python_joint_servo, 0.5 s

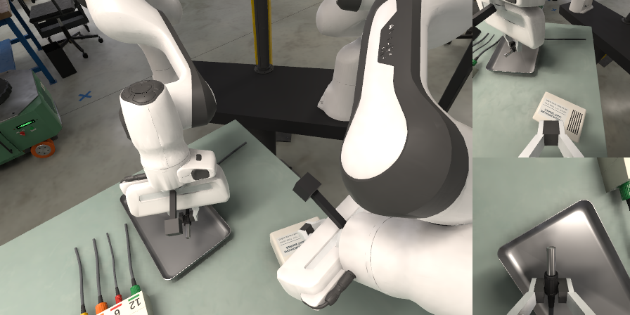R joints 26 41 9 85 -12 40 15, 703 58 928, 24 11 -96, 43 -90 0, 15. L joints -6 41 -2 70 38 100 48, 714 309 1008, -37 -64 -67, -87 50 0, 0. Camera 931 309 1439, -60 -29 -75, -31 94 -12
right.servo_j([0.456, 0.710, 0.155, 1.485, -0.209, 0.692, 0.265])
right.gripper.move(0.015)
left.servo_j([-0.097, 0.724, -0.039, 1.225, 0.664, 1.745, 0.842])
left.gripper.move(0.000)

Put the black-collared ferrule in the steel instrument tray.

right.servo_j([0.424, 0.770, 0.137, 1.496, -0.208, 0.626, 0.251])
right.gripper.move(0.000)
left.servo_j([-0.098, 0.725, -0.039, 1.223, 0.665, 1.747, 0.843])
